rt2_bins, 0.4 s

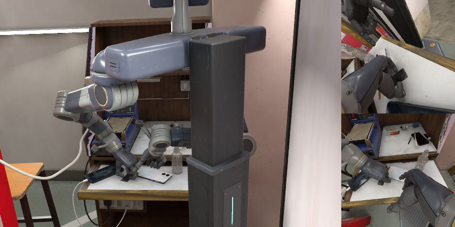R 270 26 855, 45 42 -79, 41 -88 -24, 64, tips 15 -7 124, 15 100 125, 6 44 74, -10 40 67, -21 39 60. L 387 31 748, 0 0 -100, 92 40 0, 19, tips 16 -21 106, 18 -66 107, 6 -44 72, -10 -40 64, -21 -39 57. Camera -769 680 1524, 74 -58 -35, -63 -78 -5

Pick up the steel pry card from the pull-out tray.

0 128 127 128 128 128 128 84 128 128 128 128 128 128 128 128 128 128 128 128 128 128 128 127 130 128 128 129 130 209 128 128 128 128 128 128 128 128 125 128 128 127 128 127 127
